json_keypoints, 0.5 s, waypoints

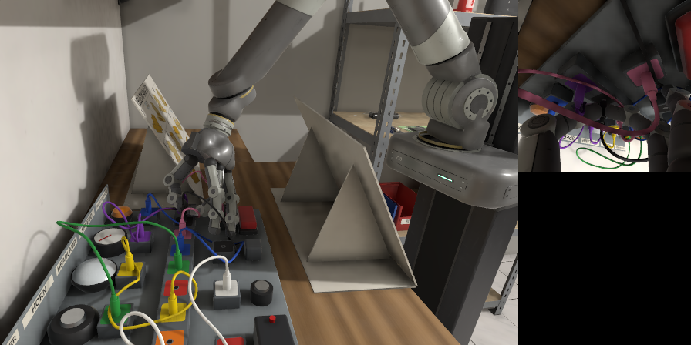R 662 -101 922, 45 30 -84, -54 84 1, 3, tips 0 -16 160, 30 95 176, 0 11 162, -30 95 176. Base. Camera 813 504 1267, -42 -82 -38, -90 43 6
{"arm": {"points": [608.2, -136.7, 1023.7, 668.2, -111.1, 922.3, 655.7, -91.4, 922.6], "thumb": [0.0, -16.0, 159.8], "index": [30.3, 94.8, 176.4], "middle": [0.0, 10.5, 161.8], "ring": [-30.3, 95.0, 176.1]}, "base": [0.0, 0.0, 0.000]}

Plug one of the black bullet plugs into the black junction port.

{"arm": {"points": [609.2, -135.6, 1009.6, 667.5, -108.3, 907.9, 656.8, -91.4, 908.2], "thumb": [0.0, 10.0, 139.7], "index": [30.3, 94.0, 176.2], "middle": [0.0, -28.4, 128.0], "ring": [-30.3, 94.9, 176.2]}}
